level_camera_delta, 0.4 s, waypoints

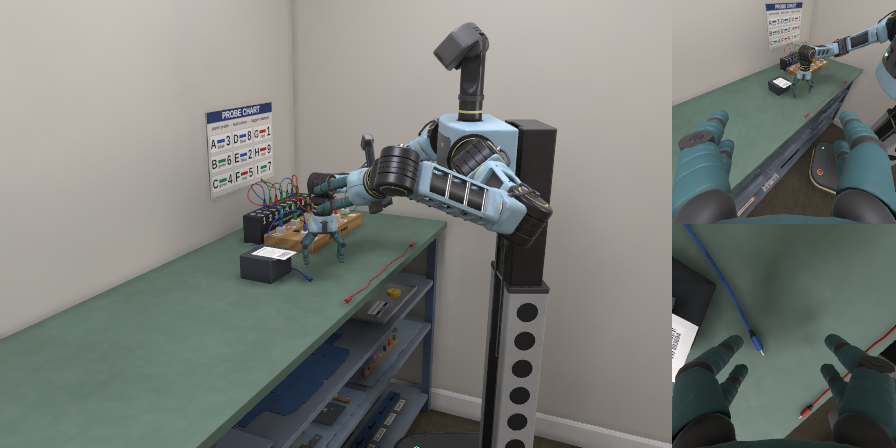R -38 616 1742, 1 100 0, 99 -1 14, 85, tips 18 -50 131, 19 51 131, -19 50 131, -19 -50 131. L 33 293 1182, -30 40 86, 94 0 33, 112, tips 19 66 131, 19 -66 131, -19 -66 131, -19 66 131. Base. Camera 685, 0 28 96, 100 0 0

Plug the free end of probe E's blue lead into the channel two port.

R490541506500505500499t500500500i500500500r500500500 L500500500t500500500 B500501500
